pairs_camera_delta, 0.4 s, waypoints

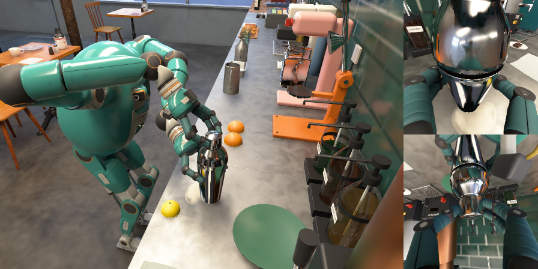R 22 8 694, 63 76 14, 45 -50 74, 38, tips 0 -28 145, 12 26 146, -12 29 147. L 27 111 756, 61 67 -42, -77 35 -54, 67, tips 0 40 145, 12 -44 147, -12 -44 147. Camera 611, 1 -83 -56

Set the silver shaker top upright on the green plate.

R: position x=+0 y=-14 z=-10 rotation rx=+0.0 ry=-4.1 rz=-3.3 grip=-15 thumb thumb_x=+0 thumb_y=+26 thumb_z=-10 index index_x=+0 index_y=-20 index_z=-7 middle middle_x=+0 middle_y=-22 middle_z=-7 | L: position x=+0 y=+0 z=+0 grip=-15 thumb thumb_x=+0 thumb_y=-32 thumb_z=-9 index index_x=+0 index_y=+28 index_z=-5 middle middle_x=+0 middle_y=+28 middle_z=-5
